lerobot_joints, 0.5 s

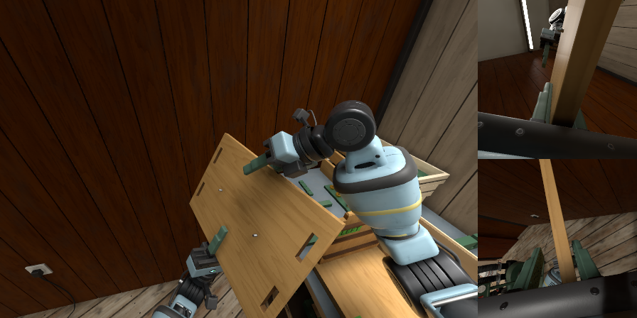R joints 71 14 -28 109 66 -97 42, 493 -26 337, 30 67 -68, 46 -72 -52, 43. L joints 20 -2 -18 79 -21 70 -48, 439 44 184, 29 -45 84, 45 -71 -54, 16. Torso joints 491. Base. Head 2 32. Camera 139 3 596, 84 3 -54, 3 -100 0
{"right_j1.pos": 71.1, "right_j2.pos": 14.5, "right_j3.pos": -28.3, "right_j4.pos": 108.8, "right_j5.pos": 65.5, "right_j6.pos": -96.7, "right_j7.pos": 41.7, "right_grip.pos": 39, "left_j1.pos": 19.8, "left_j2.pos": -1.8, "left_j3.pos": -18.0, "left_j4.pos": 79.1, "left_j5.pos": -21.2, "left_j6.pos": 69.6, "left_j7.pos": -47.8, "left_grip.pos": 15, "t1.pos": 490.8, "forward.pos": 0.0, "left.pos": 0.0, "turn_left.pos": 0.0, "pan.pos": 2.0, "tilt.pos": 32.5}

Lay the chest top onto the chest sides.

{"right_j1.pos": 70.8, "right_j2.pos": 14.6, "right_j3.pos": -28.2, "right_j4.pos": 108.9, "right_j5.pos": 65.6, "right_j6.pos": -96.7, "right_j7.pos": 41.8, "right_grip.pos": 39, "left_j1.pos": 20.1, "left_j2.pos": -2.3, "left_j3.pos": -18.0, "left_j4.pos": 78.9, "left_j5.pos": -20.8, "left_j6.pos": 70.3, "left_j7.pos": -48.0, "left_grip.pos": 0, "t1.pos": 491.2, "forward.pos": -0.1, "left.pos": -0.1, "turn_left.pos": 0.0, "pan.pos": 1.9, "tilt.pos": 32.5}
